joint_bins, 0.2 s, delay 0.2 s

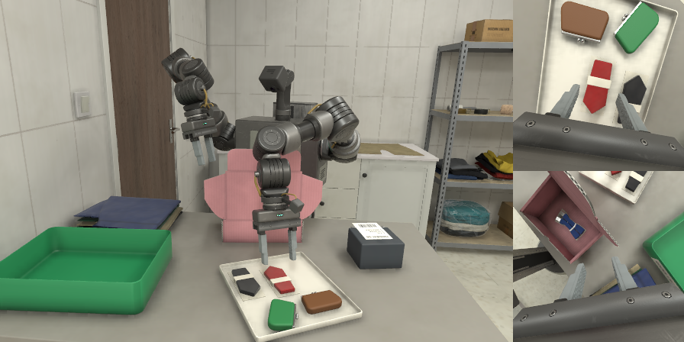R joints 143 12 -127 91 -43 52 -84, 527 -71 252, 2 26 -97, 100 -8 0, 46. L joints 116 8 -132 65 -68 24 8, 685 229 68, 19 17 -97, 69 -73 1, 64. Torso joints 605. Base. Camera 1455 500 504, -89 -39 -26, -40 91 2

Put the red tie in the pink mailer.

128 129 128 129 128 127 128 106 119 130 135 127 126 118 127 149 129 128 128 128
